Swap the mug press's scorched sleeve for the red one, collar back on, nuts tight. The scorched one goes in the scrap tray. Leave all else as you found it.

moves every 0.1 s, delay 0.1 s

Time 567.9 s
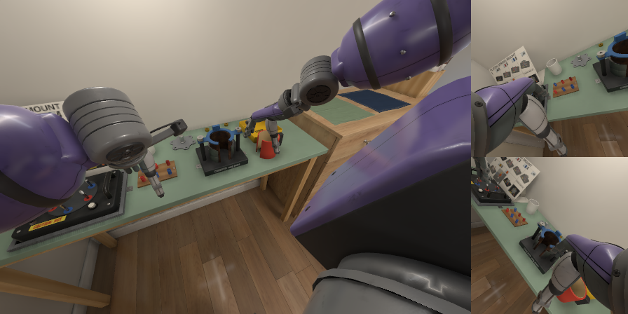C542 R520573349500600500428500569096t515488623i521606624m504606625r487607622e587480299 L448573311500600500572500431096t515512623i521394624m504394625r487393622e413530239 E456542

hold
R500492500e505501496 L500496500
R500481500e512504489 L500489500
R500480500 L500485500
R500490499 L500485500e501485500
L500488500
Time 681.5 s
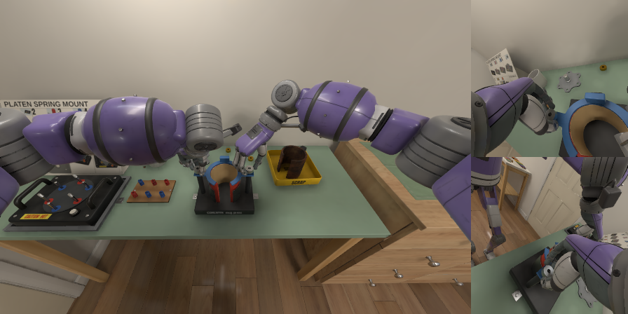C542 R511587335500600499414499448022t515528624i524566625m507565625r490540566e580537297 L471586334500600501575500434022t515473625i523436625m506436625r490460566e419533291 E500542

Rm500499500 Lt501485496i499506498m500506497r500500498
Rt501513496i499496499m499494497r500500499 Lt503473490i498511496m500510495r500500497
R500500500500507500500t503529488i498488496m499486493r500500497 L500500500499507500500t503472490m500511495e496491498
R500500500500528500500 L499500501500528500500t503471489i499512496m499511495r500500497e479481489
R500500500501546500500t503523492i499489497m500487495r500500497 L499500500500546500500t502472489r500500497
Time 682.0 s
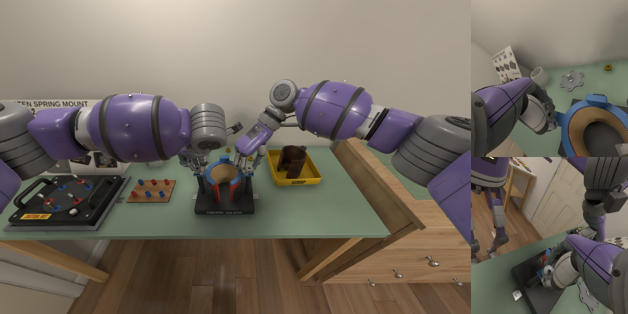C542 R511587335501600499407500464016t515532623i524563625m506563625r490540564e584537295 L471587334500600500564500423017t516471624i523439625m506438624r490460563e416529290 E500542

R500499500501549500500r500500497 L499500500500549500500t502473489i499510496
R500500500500548500500t502524491i498488496m500486495 L499500500500548500500t501475491m500509496r500500497
R500500500500544500500t502523491i498489496r500500497e519482488 L499500501500545500500t501478492i498509497
R500500500500541501500t502522492i498490496m499488495r500501497 L499500501500542499500t501479492i498509497m500508496r500499497
R500500500500540501500t502518494i498492497m499490496 L499500501500542499500t500480493i498508498m500508497
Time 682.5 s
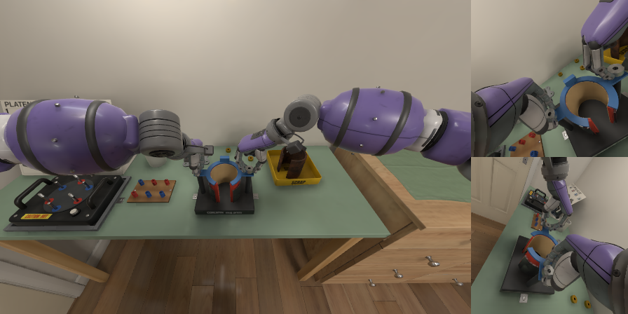C542 R511587335501600500411501545016t515531624i524562625m506563625r490541559e597530289 L471587334499600500486500401017t516470624i523438625m506438624r490459559e400529277 E500542

R500500500500541500500t502516495i498494498r500501497e500498500 L499500500500542500500m500507497r500499498
R500500500500540500500t502515495 L499500500500541500500t500479493i499509497m500508497r500499498
R500500501500541500500t502514496r500501498 L499500501500541499500t500480493
R501500501500541500500t501515495 L499500501500541499500
R500500501500541500500t501518494i498491497r500501499e477500515 L499500501500540500500
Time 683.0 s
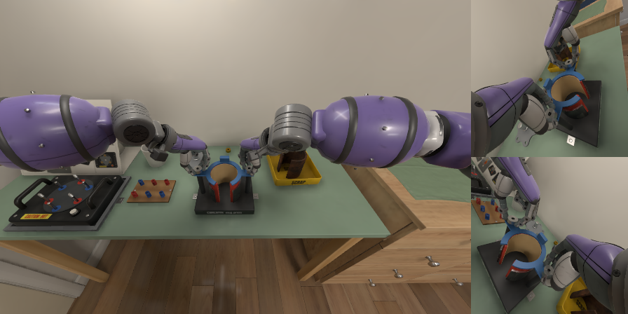C542 R511587335500600500465500594017t516531624i524564625m506563625r490542556e593531291 L471587333499600500422499437017t516470624i524437625m506437624r490458556e395529272 E500542

R500500500500544500500t500517494 L500500502500543500500t500478492i498511496m500510496r500499500e511516511
R501500500500548500500t500520493i498490497m500489495 L500500501500548499500t501477492
R501500501499553500500t500513496i499493498m500493497 L500500501500554499500t500485495i499507497m500507497
R501500500499555500500t500503499i500499499m500498499e452496518 L500500501500556499500t500496499i500502499m500502499r500501500
R501500500500542499500t500499500i500501500m500501500e463486512 L500499501500543499500t500501500i500499500m500499500r500501500
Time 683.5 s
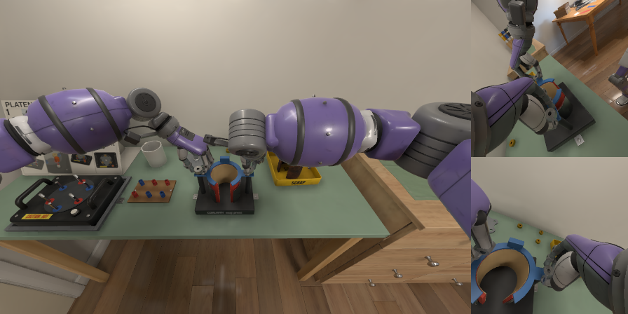C542 R511587335499600499553501585018t516530624i524563625m506563625r490543556e572532300 L471587334500600500403500522018t516470624i524437624m506437624r490457556e406537283 E500542

R501500500501501499500t500499500i500502500m500502500 L500499500500502500500t500502500i500499500m500499500
R501499500500463500500t500499500i500502500m500503500e531489490 L500500500500464501500t500502500i500498500m500498500
R501500499500449500500t500499500i500503500m500503500 L500500499500449500500t500502500i500498500m500498500
R500499500500447500500t500497499i500504500m500504500e545494481 L500499500501447499500t500503500i500497500m499497500
R500500500500451500500i500502500 L501499501501452499500i500497500
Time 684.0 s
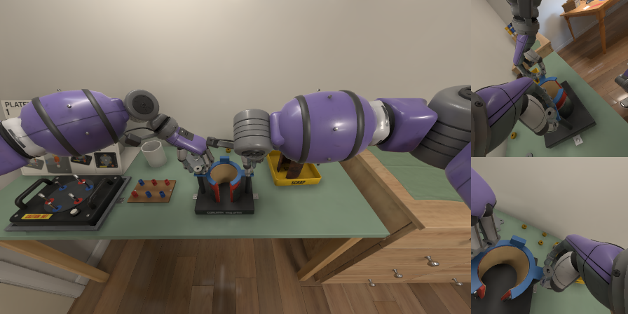C541 R511587335500600499508501600025t516527624i524567625m506566625r490543556e583527296 L471587334499600500403499474025t516473624i524433625m506433625r490458556e398535276 E500542

R500499500500454501500t500497500m500503500r500499503 L501499500500455499500t500502500i500499500m500498500r500500501
R500500499500456501500t499498500i500501500r500499505e527498483 L501500499500458499500t499502500i500499500r500501505
R500500500500455501500t499499501i500501501r500499505 L500500499500457500500m501499500
R500499500500456501500r500499506 L500500500500457500500i500499501r500501505
R500499500501457501500r500499505 L501499502501457499500r500501506
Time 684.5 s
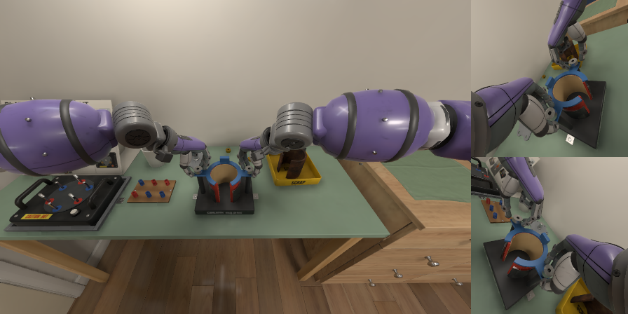C542 R511588335501600498432502573030t515524624i524569625m506569625r490541561e596526289 L471587333499600499452499412030t515476624i524431625m506431625r490459561e396532273 E500542

R500499501501460501500r500499505 L501499502501459499500m500499501
R500500501500461501500i500501500 L500500501500460500500
R500500501500457501500e491525507 L500501500500457501500e526501524
R500500500500453501500 L500500501500453501500r500500501
R500500500500449500500t500505500i500494500m500496500 L500500501500450500500t500496501i500506500m500506500
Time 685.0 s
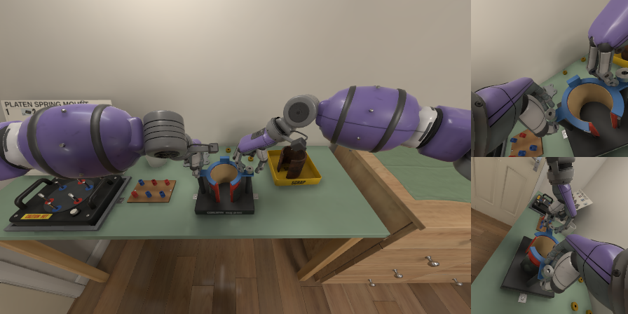C542 R511587335501600499400501504031t515524624i524570626m506569625r490540566e593534291 L471587334500600500528500404030t515476624i524431626m506430626r490460566e406533283 E500542

R499499500501445500500 L500501500499446500500e543502527
R499500499500457501500t500505500i500494500m500496500 L500500499499457501500i500506500m500506500
R499500500500477500500t500504500i500496500m500495500 L500499499500477501500m500504500
Rt500509498i499495499m500496499r500500499 Lt501491497i499504498m500504498r500500499
Rt501522492i498489496m500491496r500500497 Lt502482494i499508497m500507496r500500497
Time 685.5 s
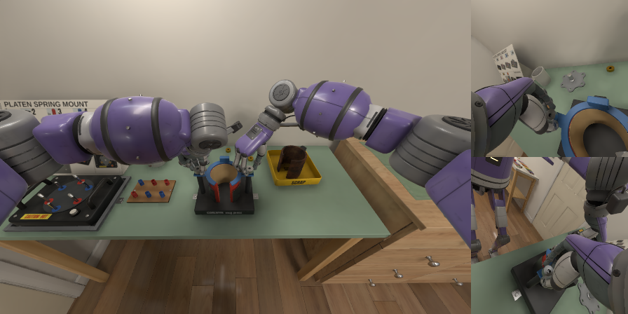C542 R511587335500600500415500447019t516529625i524563626m506564625r490540566e579537298 L471587334500600501577500436020t515472625i524437626m506437626r490460566e419535291 E500542

R500500500500513500500t501523492 L500501500499513501500t502477492i498511496m499509495e491494496
R500500500500535500500t501521493i498489497m500491497r500500497 L500501501499535500500t502476492i498512496m499510496r500500497
R500500500501549500500t501521493i498489497m500490497r500500497 L500500501500549500500t502473489i498514495m499511495r500500497
R500500501501551500500t502521492m500489496e535487480 L499500500500551500500t503472489r500500497e460494474
R500500501500547500500t502522492i498489496r500500497 L499500500500547500500m500511495r500500497
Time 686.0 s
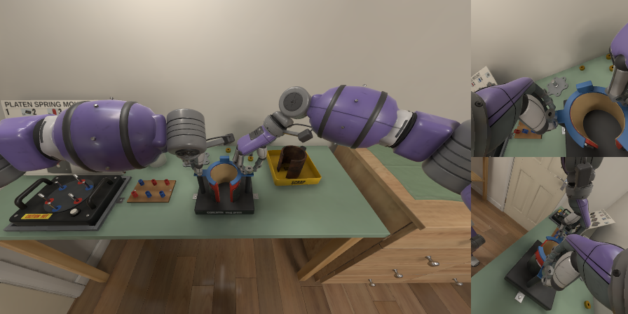C541 R511587335501600500400501505016t515531624i524562625m507564625r490540561e593535291 L471587334499600500527500404016t516469624i524439625m505439624r490460561e407532284 E500542

R501500501500545500500t502518494i499491497m499491497r500501497 L499500501500545499500t502475491m500511496r500500497
R501500501500542501500t502515495i499492497m499493497 L499500501500543499500t501477492i497512496m500510496e474497476
R501500501500540501500t501512497i499494498m499494498r500501497e502495498 L499500500500541500500t500480493i497511497m501508497r500499497
R501501501500541500500t501511497m500495498 L499500500500542500500t500483495i498509498m501507498
R500500501500542500500t501510497i498494498r500501498 L499500501500542499500t499486496i498508498m501506498
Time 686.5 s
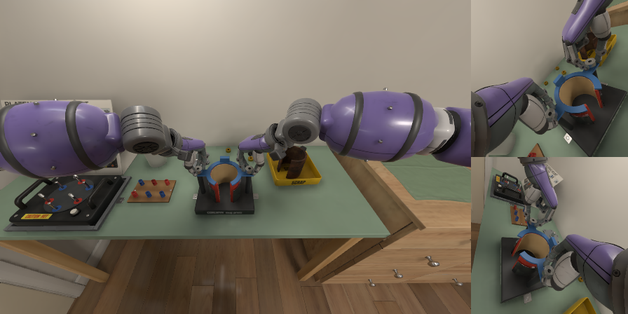C542 R511587335500600500433500574017t515531624i524562625m506564625r490542557e597530289 L471587334499600500450499413016t516469624i524438625m506438625r490459557e396530273 E500542

R501500501500543500500 L499501501500542499500t499488496m500506498r500499499
R501500501500542500500r500501499e479501514 L499501501500541500500t499490497i498507498m500505498
R501500501500543500500t501512497i499493498m499493497 L500501501500543500500t498493498i499506498m500503499r499498499
R501500501500547500500t501514496i499492498m499492497e465500519 L499500501500547500500t498491498i499507498m500504499
R501500501500552500500t501513497i499493498m500493498 L499500501500552499500t499491498r500499500
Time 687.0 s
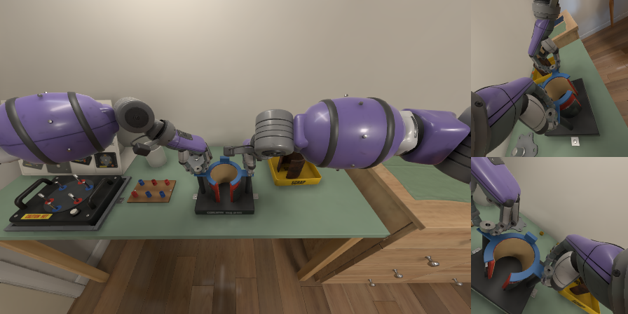C542 R511587335499600500507500600017t516531624i524562625m506564625r490543556e584531296 L471587334499600500403499475018t515470624i524437626m506437625r490457556e398533276 E500542

R501500500499554499500t500505498i499497499m500498499e453500519 L500501501499554499500t500496499i499503499m500502499r500501500
R501500500499553499500t500500499i500501500m500501500e454490515 L500501500499554500500t500501500i499500500m500500499r501501500
R501500500500519499500t500499500i500502500m500502500 L500500500500519500500t500501500i500499500m500499500
R501500500501475500500t500499500i500503500m500503500e518487494 L500500500500476500500t500502500i500498500m500498500
R501500498500451500500t500499500i500503500m500503500 L499500500500451500500t500502500i500498500m500497500
